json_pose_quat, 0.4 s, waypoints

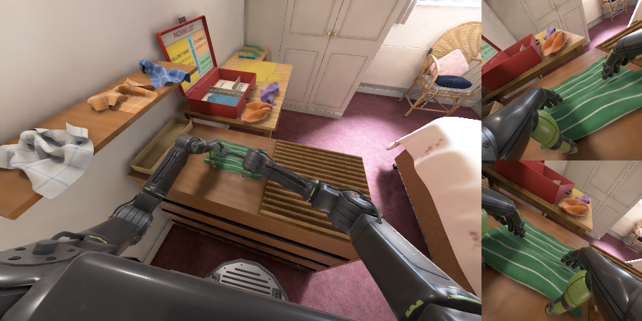R 551 84 730, 8 19 -98, 99 -10 6, 87, tips 15 -4 125, 21 98 126, 4 98 125, -13 99 121, -28 98 105. L 573 226 729, 4 -20 -98, -99 11 -6, 87, tips 15 5 125, 21 -98 126, 4 -98 125, -13 -99 121, -27 -97 106. Base. Head 12 50. Camera 98 18 1314, 63 13 -77, 21 -98 0
{"right": {"position": [0.551, 0.084, 0.730], "rotation": [0.043, -0.736, -0.670, -0.093], "gripper": 0.087, "thumb": [0.015, -0.004, 0.125], "index": [0.021, 0.098, 0.126], "middle": [0.004, 0.098, 0.125], "ring": [-0.013, 0.099, 0.121], "little": [-0.028, 0.098, 0.105]}, "left": {"position": [0.573, 0.226, 0.729], "rotation": [0.053, 0.663, -0.742, 0.086], "gripper": 0.087, "thumb": [0.015, 0.005, 0.125], "index": [0.021, -0.098, 0.126], "middle": [0.004, -0.098, 0.125], "ring": [-0.013, -0.099, 0.121], "little": [-0.027, -0.097, 0.106]}, "base": [0.000, 0.000, 0.000], "head": [0.208, 0.872]}

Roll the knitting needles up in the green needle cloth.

{"right": {"position": [0.553, 0.085, 0.710], "rotation": [0.050, -0.736, -0.669, -0.087], "index": [0.021, 0.097, 0.126], "middle": [0.004, 0.099, 0.125], "little": [-0.029, 0.098, 0.106]}, "left": {"position": [0.573, 0.226, 0.709], "rotation": [0.058, 0.664, -0.742, 0.078], "index": [0.021, -0.097, 0.126], "ring": [-0.013, -0.098, 0.121], "little": [-0.028, -0.099, 0.106]}, "head": [0.206, 0.872]}
